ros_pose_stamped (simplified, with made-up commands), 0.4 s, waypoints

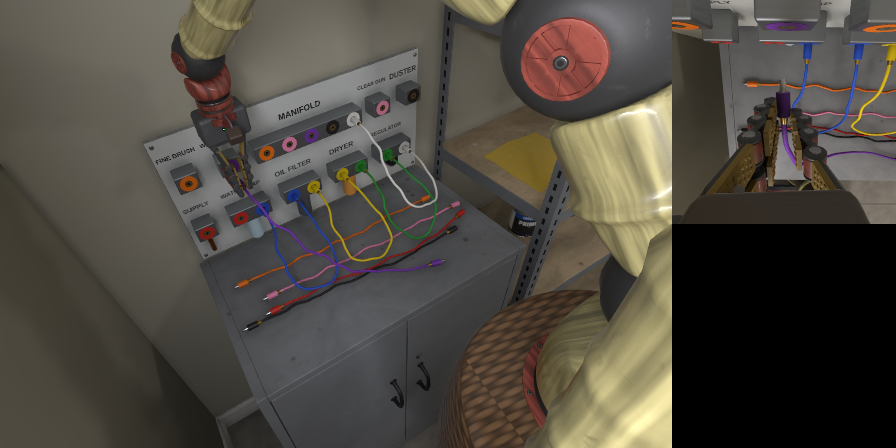R 672 307 296, 8 1 -100, 20 -98 0, 12. Base. Camera -45 309 781, 71 -19 -68, -36 -93 -11
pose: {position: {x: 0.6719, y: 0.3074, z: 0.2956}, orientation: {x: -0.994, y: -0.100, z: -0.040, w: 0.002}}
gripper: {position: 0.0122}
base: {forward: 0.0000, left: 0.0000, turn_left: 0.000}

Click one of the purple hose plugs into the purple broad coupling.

pose: {position: {x: 0.7010, y: 0.3096, z: 0.2987}, orientation: {x: -0.996, y: -0.078, z: -0.039, w: 0.000}}
gripper: {position: 0.0000}
base: {forward: 0.0001, left: 0.0000, turn_left: 0.000}
